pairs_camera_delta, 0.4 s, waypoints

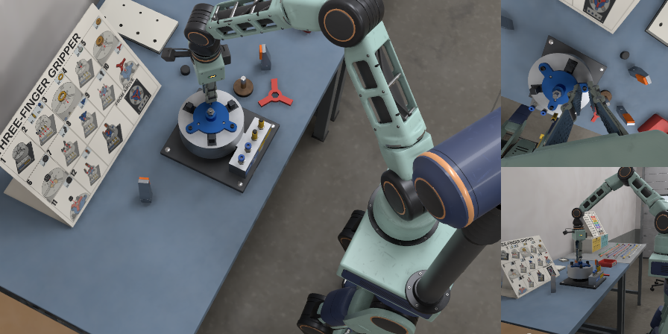R -96 -176 1944, -1 39 92, -27 -89 38, 16. Base. Camera 1849, 1 -39 -92

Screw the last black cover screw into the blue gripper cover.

position x=+0 y=-1 z=+0 rotation rx=+0.0 ry=-19.6 rz=-45.6 | base forward=+0 left=+0 turn_left=+0.0
